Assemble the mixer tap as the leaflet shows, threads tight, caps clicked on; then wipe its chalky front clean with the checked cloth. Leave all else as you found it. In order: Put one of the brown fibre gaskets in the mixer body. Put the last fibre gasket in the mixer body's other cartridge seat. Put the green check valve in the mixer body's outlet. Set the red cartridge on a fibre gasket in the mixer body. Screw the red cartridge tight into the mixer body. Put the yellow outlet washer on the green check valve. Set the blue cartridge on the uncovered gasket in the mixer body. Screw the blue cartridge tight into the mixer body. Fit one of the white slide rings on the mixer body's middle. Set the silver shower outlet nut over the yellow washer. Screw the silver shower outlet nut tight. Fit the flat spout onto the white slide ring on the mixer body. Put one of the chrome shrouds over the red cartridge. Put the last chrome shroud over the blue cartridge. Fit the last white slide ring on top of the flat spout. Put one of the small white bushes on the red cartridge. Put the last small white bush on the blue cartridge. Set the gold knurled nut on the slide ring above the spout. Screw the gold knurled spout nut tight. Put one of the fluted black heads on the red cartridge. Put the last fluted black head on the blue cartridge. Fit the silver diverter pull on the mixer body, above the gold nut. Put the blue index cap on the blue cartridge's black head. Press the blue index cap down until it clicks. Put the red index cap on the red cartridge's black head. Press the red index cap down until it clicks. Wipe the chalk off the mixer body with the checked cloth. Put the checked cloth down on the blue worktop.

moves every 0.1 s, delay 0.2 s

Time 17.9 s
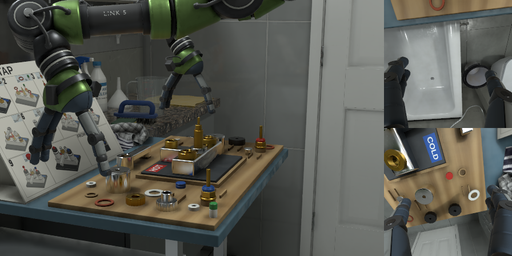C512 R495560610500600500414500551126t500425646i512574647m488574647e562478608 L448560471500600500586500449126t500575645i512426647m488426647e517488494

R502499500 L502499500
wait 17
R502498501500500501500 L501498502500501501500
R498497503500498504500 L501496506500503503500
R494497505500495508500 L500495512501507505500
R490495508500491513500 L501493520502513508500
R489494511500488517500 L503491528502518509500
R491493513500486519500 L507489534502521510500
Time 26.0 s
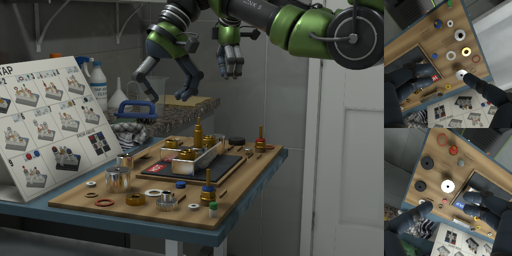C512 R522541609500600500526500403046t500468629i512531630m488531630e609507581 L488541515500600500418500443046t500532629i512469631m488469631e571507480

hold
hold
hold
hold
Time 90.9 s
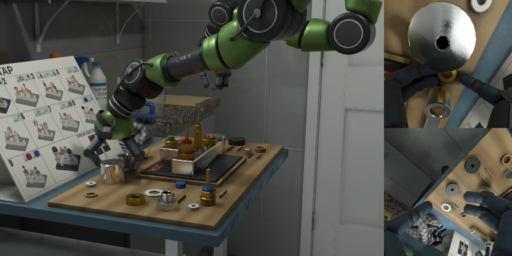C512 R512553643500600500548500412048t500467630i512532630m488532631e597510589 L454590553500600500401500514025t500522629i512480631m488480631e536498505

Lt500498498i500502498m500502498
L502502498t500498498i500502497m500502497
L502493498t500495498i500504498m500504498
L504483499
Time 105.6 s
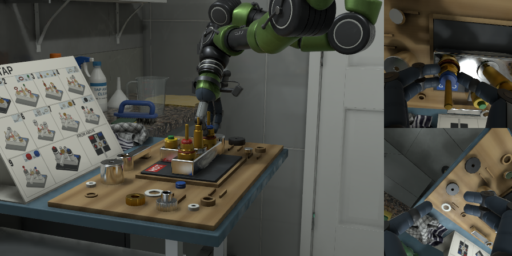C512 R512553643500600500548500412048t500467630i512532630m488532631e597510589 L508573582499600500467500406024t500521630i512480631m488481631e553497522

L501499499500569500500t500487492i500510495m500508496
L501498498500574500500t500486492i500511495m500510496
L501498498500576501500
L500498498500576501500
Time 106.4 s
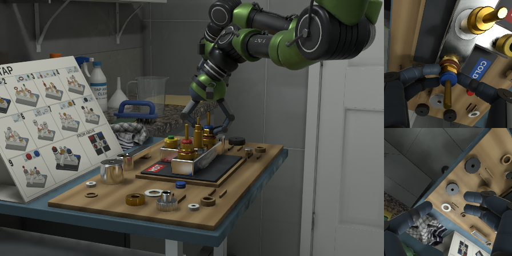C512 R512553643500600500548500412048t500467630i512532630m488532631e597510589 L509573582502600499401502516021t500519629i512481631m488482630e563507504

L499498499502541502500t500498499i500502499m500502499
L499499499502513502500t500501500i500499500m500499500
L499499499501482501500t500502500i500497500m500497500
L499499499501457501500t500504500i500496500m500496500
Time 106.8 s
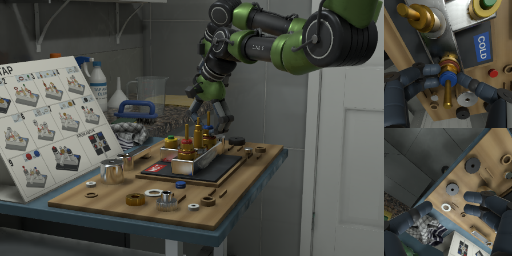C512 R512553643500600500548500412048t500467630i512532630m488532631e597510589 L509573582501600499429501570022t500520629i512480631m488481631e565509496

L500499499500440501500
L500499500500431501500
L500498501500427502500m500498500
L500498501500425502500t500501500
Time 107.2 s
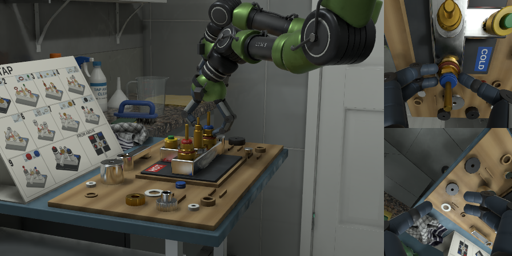C512 R512553643500600500548500412048t500467630i512532630m488532631e597510589 L509573581501600499406502533029t500524629i512477631m488478631e565509498

L499498500500425502500i500500499
L500498500499424501500t500497500i500504499m500504500
L500498499499424500500t500495500i500506499m500505500
L500498498499427500500i500505500m500505500
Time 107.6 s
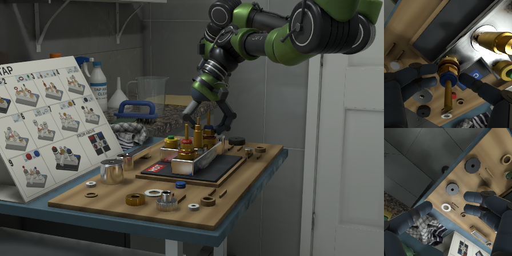C512 R512553643500600500548500412048t500467630i512532630m488532631e597510589 L509573582500600501411501454031t500525629i512476631m488476631e561504510

L500498498499448500500t500501500i500505500m500505500
L501498498498475500500t500497498i500501499m500502499
L501499498499511500500t500491495i500505497m500504497
L502499498500541499500t500489494i500506496m500505496
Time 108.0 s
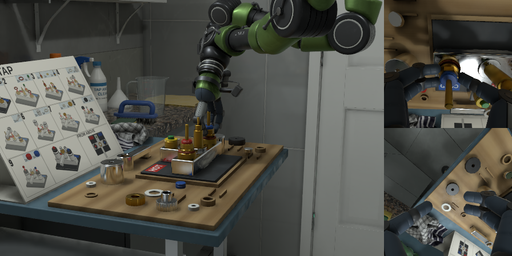C512 R512553643500600500548500412048t500467630i512532630m488532631e597510589 L508573582500600501464501407024t500523630i512481631m488482631e554497522

L502499498500562499500t500490495i500507496
L502498498500572500500t500490495i500509496m500506497
L502498498500575501500t500489494m500508496
L501498497500576501500t500488494i500510495
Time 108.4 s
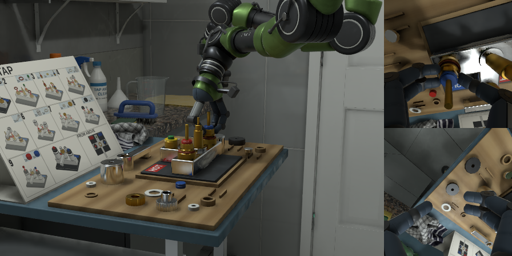C512 R512553643500600500548500412048t500467630i512532630m488532631e597510589 L508573582501600501430501429022t500520628i512480630m488482630e556500519

L501498497500577502500i500511495m500509496
L500498497500577502500
L500498497501574502500
L499498497502570502500
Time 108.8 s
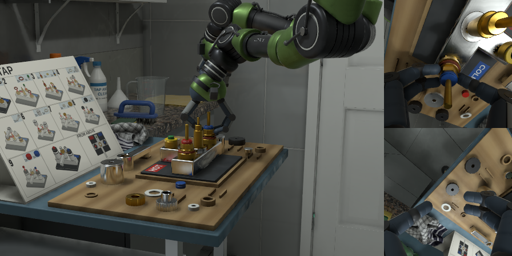C512 R512553643500600500548500412048t500467630i512532630m488532631e597510589 L509573582502600499400502504021t500520628i512480630m488482630e563506506

L498498498502555502500
L498498498502534502500
L497498499502516502500
hold
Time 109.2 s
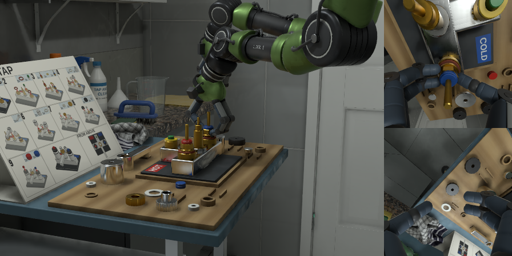C512 R512553643500600500548500412048t500467630i512532630m488532631e597510589 L509573582501600499427502568021t500520628i512480631m488482630e565509496

Li500512494
hold
Lt500492496i500509496m500507497
L498498498501499501500t500498499i500503499m500502499
L498498498501493501500t500501500i500499500m500499500
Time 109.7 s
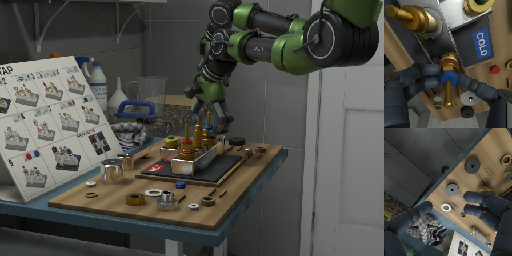C512 R512553643500600500548500412048t500467630i512532630m488532631e597510589 L509573582501600499433501574021t500520628i512480631m488482630e565509495

L498499498500475501500t500502500i500498500m500498500
L499499498500456501500t500503500i500496500m500497500
L500499498500440501500
L500498499500432501500t500502500m500498500
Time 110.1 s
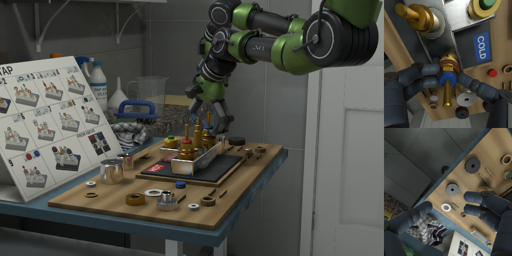C512 R512553643500600500548500412048t500467630i512532630m488532631e597510589 L509573581501600499423501564025t500522629i512479631m488480630e565509496

L500498501500427502500t500501500m500498500
L500498501500425502500m500498500
L499498501500424502500
L499498500499425501500t500498501i500503500m500502500
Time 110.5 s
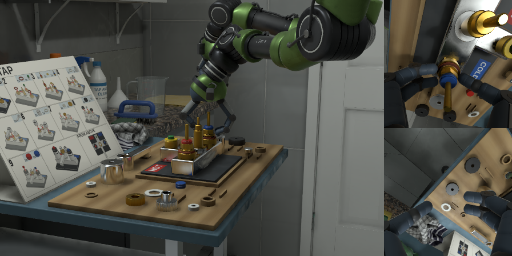C512 R512552642500600500548500412048t500467630i512532630m488532631e597510589 L509573581502600500400502495030t500524629i512476631m488478630e564507503

L500498500499425501500t500496501i500505500m500505500
L500498499499426500500
L501497498499445500500t500495500i500505500m500505500
L501498498499471500500t500499499i500501499m500500499
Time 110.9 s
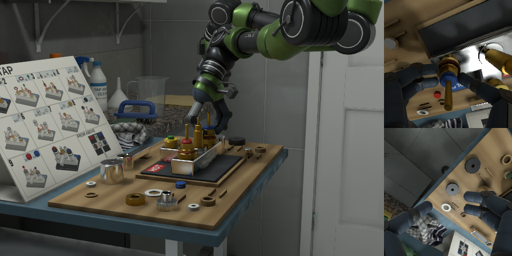C512 R512553643500600500548500412048t500467630i512532630m488532631e597510589 L509573582500600501436501423025t500522630i512479631m488480630e558501516

L502499498499508499500t500496497i500502498m500501499
L502499499499539499500t500496497
L502499499500561500500t500494497i500504498m500503499
L501498498500571500500t500494498i500505499m500504499
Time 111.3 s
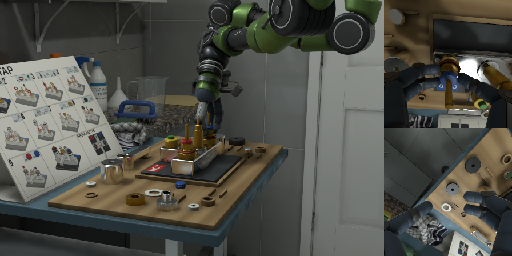C512 R512553643500600500548500412048t500467630i512532630m488532631e597510589 L508573582500600500460500409023t500521629i512480630m488482630e553497523

L500498498500575501500t500493498
L500498498500576501500t500493497m500505498
L500499498500576501500t500492497i500506498
L500499498501576501500t500492496i500506497m500506497
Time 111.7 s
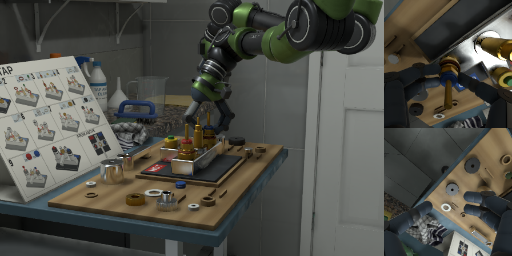C512 R512553643500600500548500412048t500467630i512532630m488532631e597510589 L509573582502600500408502461022t500520629i512481631m488482630e560503513

L500499498501574501500
L500499498502571502500t500491496i500507497m500507497
L499499499502556502500t500496498i500504498m500504498
Lt500500501i500501500m500501500
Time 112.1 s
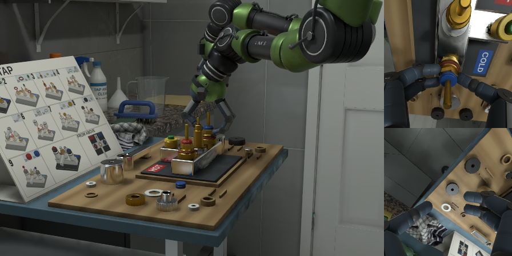C512 R512553643500600500548500412048t500467630i512532630m488532631e597510589 L509573582502600498409503541021t500520629i512481631m488482630e564508500

L499499499502503502500t500502500i500498500m500498500
L499499499501474501500t500503500i500497500m500497500
L500500499500451501500t500504500i500496500m500496500
L500499500500437500500t500503500
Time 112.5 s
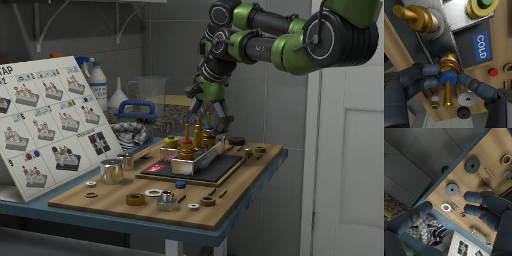C512 R512552643500600500548500412048t500467630i512532630m488532631e597510589 L509573581500600500427500568024t500521630i512480631m488481631e565509495

L500498500500430501500t500502500
L499498500500426502500
L499498500500425502500m500499500
L499498500500424502500
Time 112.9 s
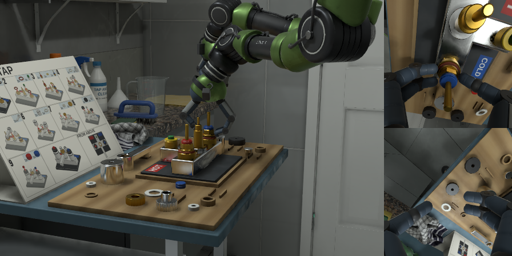C512 R512553643500600500548500412048t500467630i512532630m488532631e597510589 L509573581502600500400502508031t500525630i512476631m488477631e564508501

L500498500499424501500t500495500i500506500m500505500
L500498500499424500500
L500498499499432500500t500495500m500505500
L501498498498455500500t500499499i500501499m500500499
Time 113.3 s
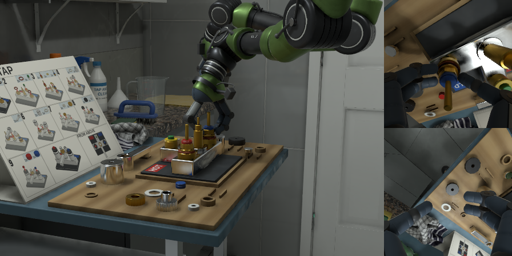C512 R512553643500600500548500412048t500467630i512532630m488532631e597510589 L509573582500600501427501431027t500523630i512478631m488479631e559502514

L501498498499485500500t500495496i500503497m500502498
L502498498499521499500t500491494i500507496m500505497
L502499499500549499500t500494496i500505497m500504498
L502498498500566499500t500495498i500506498m500503499
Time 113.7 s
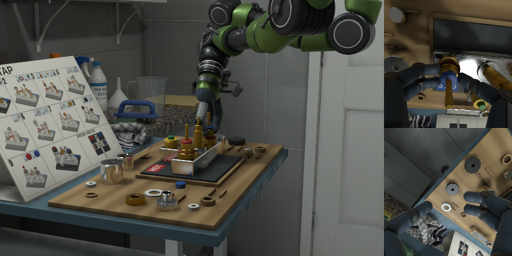C512 R512553643500600500548500412048t500467630i512532630m488532631e597510589 L508573582499600500465500406022t500520629i512480631m488482630e553496523

L501498498500573500500t500493497i500507497m500504499
L501498498500576501500t500492497i500508497m500505499
L501499498500576501500t500491496i500509496m500504499
L501499498500576501500t500490495i500510495m500504498
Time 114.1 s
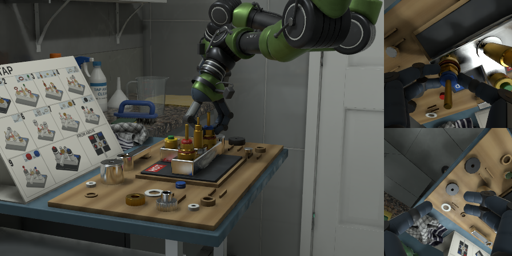C512 R512553643500600500548500412048t500467630i512532630m488532631e597510589 L509573582502600500414502450020t500520628i512480631m488485628e559502515

L500499498501575502500t500489494i500512494m500505497
L500499498502573502500
L499498498502567502500t500490495i500510495
L499498498502548502500t500496498i500504498m500502499
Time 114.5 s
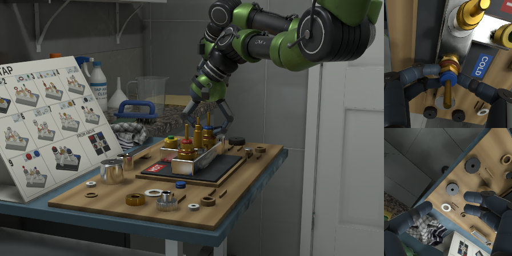C512 R512553643500600500548500412048t500467630i512532630m488532631e597510589 L509573582502600499405502530019t500519628i512480631m488485629e564508502

L498499499502523502500t500501500i500499500m500499500
L499499499501491501500t500502500i500498500m500498500
L499499498501464501500t500504500i500497500m500497500
L500499498500444500500t500504500i500496500m500497500
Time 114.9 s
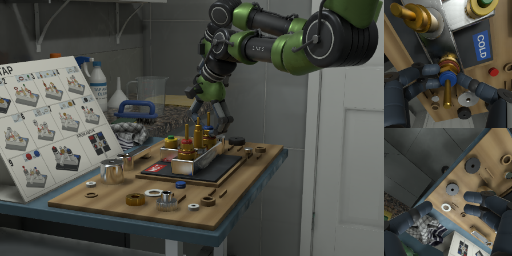C512 R512553643500600500548500412048t500467630i512532630m488532631e597510589 L509573582500600499429501571021t500520628i512479631m488484629e565509495

L500499499501433501500i500497500m500497500
L500498501500428501500t500502500
L500498501500425502500t500501500
L499498501500424502500t500499500m500497501
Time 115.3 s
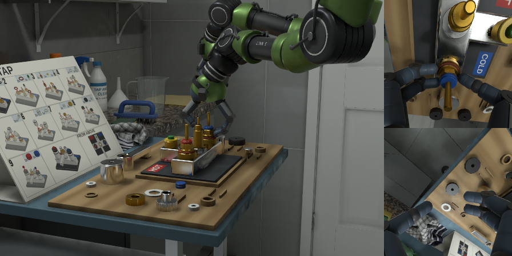C512 R512553643500600500548500412048t500467630i512532630m488532631e597510589 L509573581502600500402502520028t500524628i512476631m488481629e565508500

L500498500499424501500t500501501i500501500m500498502
L500498499499425501500t500496501i500505500m500503502
L500498499499425500500
L500498498499441500500t500496500i500505499m500505500
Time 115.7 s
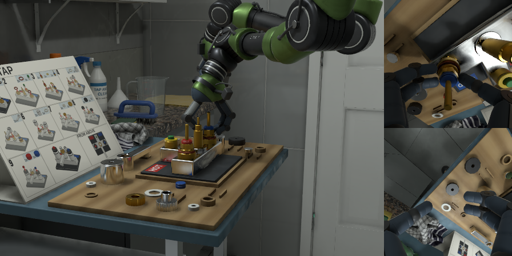C512 R512553643500600500548500412048t500467630i512532630m488532631e597510589 L509573582500600501419501441030t500525629i512476631m488479630e560503512

Lt500499500i500501500m500501500
L501499498499500499500t500495497i500504498m500503498
L502499498499533499500t500491495i500506497m500507496
L502499498500558499500t500489493i500508495m500509495
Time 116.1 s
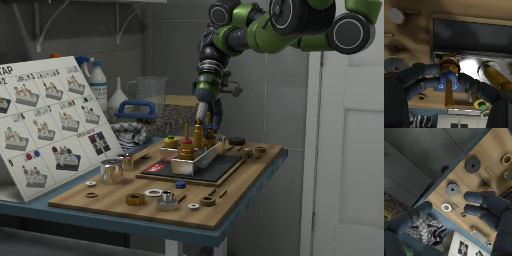C512 R512553643500600500548500412048t500467630i512532630m488532631e597510589 L508573582499600500467500406023t500522630i512480631m488482631e553497523

L502499498500570500500t500491495i500507496m500507496
L501498498500575501500t500490495i500508496m500508496
L501498497500576501500t500489495i500509496m500509496
L500498497500576501500t500489494m500510495
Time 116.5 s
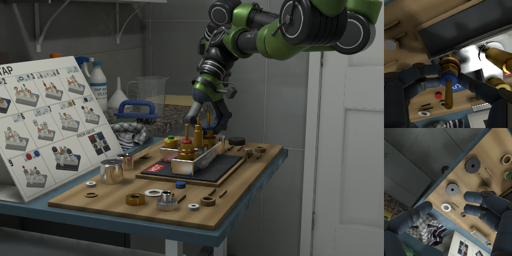C512 R512553643500600500548500412048t500467630i512532630m488532631e597510589 L509573582501600501420502439021t500520628i512481630m488483630e558501517

L500498497500576501500t500488494i500511495m500511495
L500498497501574502500
L499498498502571502500
L498498498502561502500
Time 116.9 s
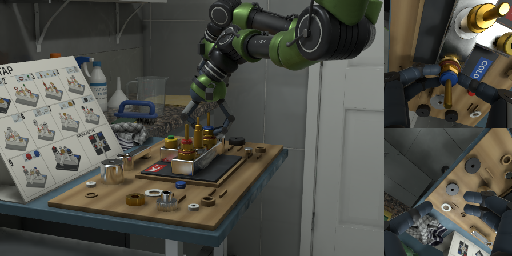C512 R512553643500600500548500412048t500467630i512532630m488532631e597510589 L509573582503600499402503518021t500520628i512481630m488483630e563507504

L498498499502541502500
hold
hold
hold
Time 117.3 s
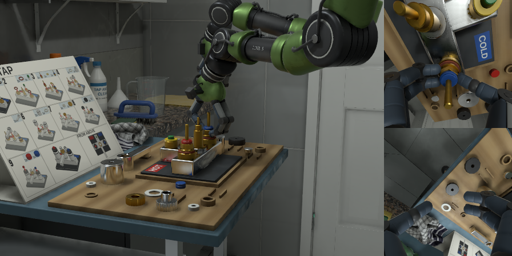C512 R512552643500600500548500412048t500467630i512532630m488532631e597510589 L509573581501600499430502572021t500520628i512481631m488483631e565509496

hold
L498498499501499501500t500490495i500509495m500510495
L498499499501494501500t500496498i500504498m500504498
L498499499501477501500t500501500i500499500m500499500
L498499499501458501500t500502500i500498500m500498500
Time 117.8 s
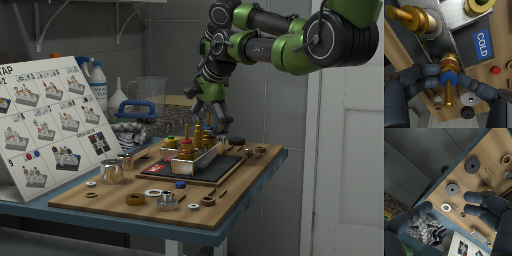C512 R512553643500600500548500412048t500467630i512532630m488532631e597510589 L509573581501600499433501574021t500520628i512481631m488482631e565509495

L499499499501442501500t500503500i500497500m500497500
L500499499501432501500t500503500i500496500m500497500
L500498500500427501500t500503500
L500498500500425502500
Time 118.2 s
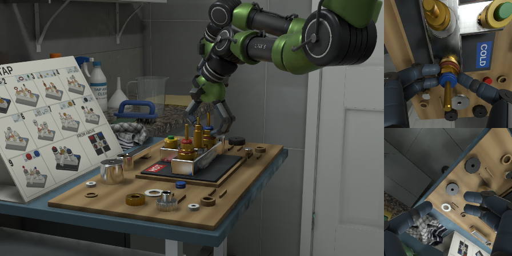C512 R512553643500600500548500412048t500467630i512532630m488532631e597510589 L509573581501600499411501546025t500522628i512479631m488480631e565509498

L500498501499424502500t500501500m500498500
L500498500499424501500t500499501i500502500m500502500
L500498500499425501500t500496501i500505500m500505500
L500498499499426500500
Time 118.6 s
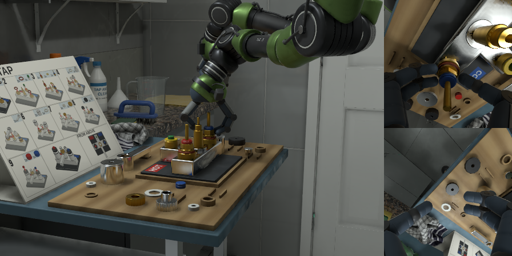C512 R512552643500600500548500412048t500467630i512532630m488532631e597510589 L509573581501600501406501467031t500525629i512476631m488478631e561505509

L500498498499443500500t500498500i500505500m500505500
L501498498499468499500i500500499m500501499
L501498498499504499500t500495497i500502498m500503498
L501499499500536499500t500490495i500506497m500507496
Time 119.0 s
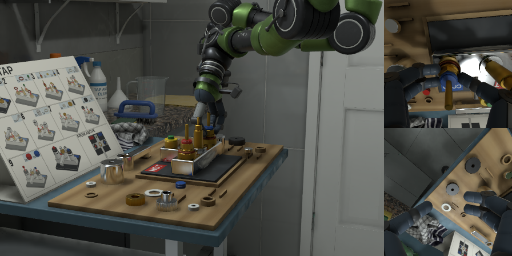C512 R512553643500600500548500412048t500467630i512532630m488532631e597510589 L508573582499600501458500409024t500522630i512481631m488482631e554497522

L501499499500559500500t500489494i500508497m500508496
L501499498500570500500t500491495
L501499498500574501500t500490495i500508497m500509496
L501499498500575501500t500489494i500510496m500510495
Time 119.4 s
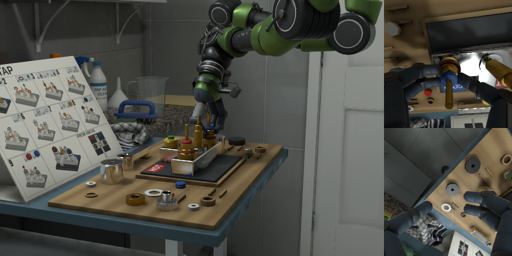C512 R512553643500600500548500412048t500467630i512532630m488532631e597510589 L509573582501600501440501420022t500520629i512481630m488482630e556499519

L500499498500576501500
L500499497501576501500
L499498498501574502500
L499498498502571502500
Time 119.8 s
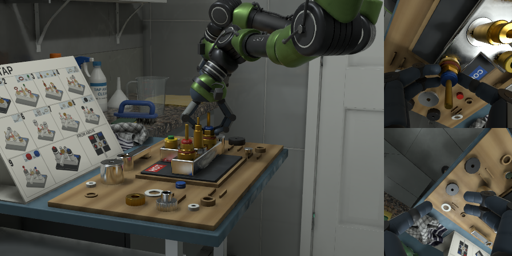C512 R512553643500600500548500412048t500467630i512532630m488532631e597510589 L509573582502600500401502489021t500520628i512481630m488482630e562506506

L498498499502558502500t500494497i500505497m500506497
L498498499t500499500i500501500m500501500
L498499499502506501500t500501500i500499500m500499500
L499499499501476501500t500503500i500498500m500498500
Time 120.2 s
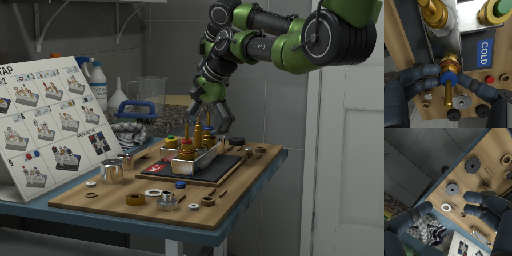C512 R512553643500600500548500412048t500467630i512532630m488532631e597510589 L509573581501600498422502563021t500520628i512481630m488482631e565509497

L500500499501453500500t500504500i500497500m500497500
L500499500501437501500i500497500
L500498500501430501500t500501500m500496500
L500498500500426502500t500501501i500498500
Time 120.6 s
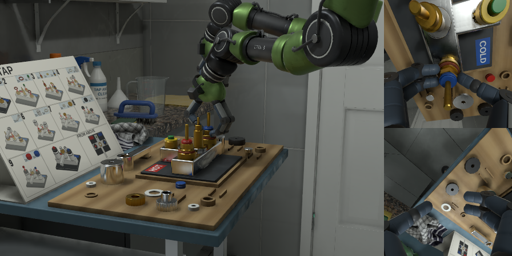C512 R512553643500600500548500412048t500467630i512532630m488532631e597510589 L509573581501600499416501555026t500523628i512479630m488480631e565509497

L500498501500425502500i500499500
L500498500499424501500
L500498500499424501500t500495500i500505500m500506499
L500498499499424500500t500495500
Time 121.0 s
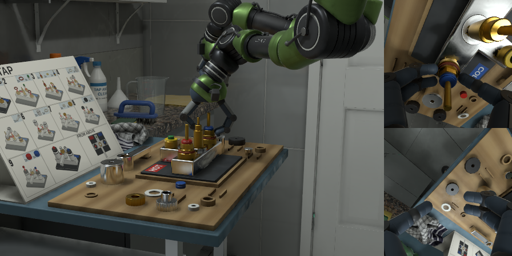C512 R512553643500600500548500412048t500467630i512532630m488532631e597510589 L509573581501600501402501479031t500525629i512476631m488476631e562506507

L500498498498430500500t500495500i500505500
L501498498498452499500t500499500i500502500m500501500
L502498498499481499500t500495497i500503498m500502499
L502499498500518499500t500490494i500507496m500505497
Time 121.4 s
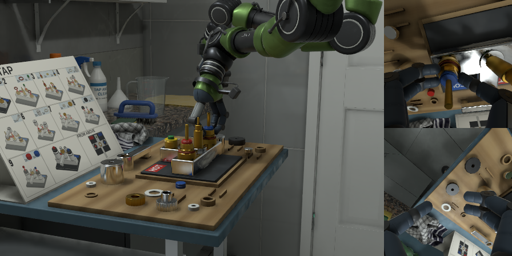C512 R512553643500600500548500412048t500467630i512532630m488532631e597510589 L508573582499600501449501414024t500522630i512480631m488481630e555498520

L502499499500547499500t500485491i500511494m500509495
L502499498500565500500t500487492m500508496
L502498499500573501500t500487493i500512495m500506498
L502498498500576501500
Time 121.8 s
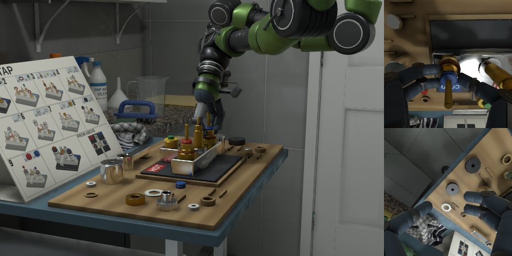C512 R512553643500600500548500412048t500467630i512532630m488532631e597510589 L508573582501600501450501414020t500520628i512480630m488485628e555498521

L501498498500577501500
L501498497500577502500
L501498497500576502500
L500498497501573502500
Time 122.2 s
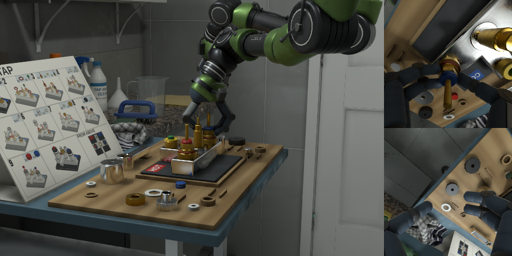C512 R512553643500600500548500412048t500467630i512532630m488532631e597510589 L509573582502600500403502477019t500519628i512480631m488486628e562505508

L499498497501569502500t500490495i500511495m500505498
L499498498502550503500t500496498i500505498m500502499
L498499498502526503500t500501500i500499500m500499500
L498499498502494502500t500502500i500498500m500498500
